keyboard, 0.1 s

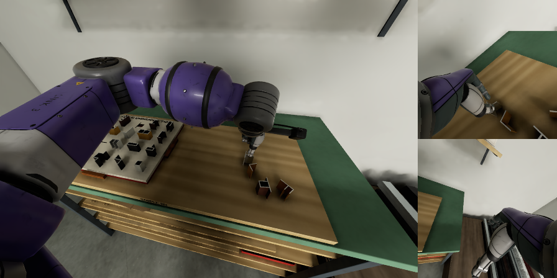R 422 27 -7, 0 100 0, 67 0 74, 96, tips 15 -12 123, 21 106 124, 4 106 125, -13 107 122. L 134 312 316, 0 100 0, -35 0 -94, 5, tips 15 -33 124, 16 -61 125, 6 -44 74, -10 -40 66. Base. Head 27 40. Camera 392, 0 64 77, 100 0 0

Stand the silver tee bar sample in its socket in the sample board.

L> f5
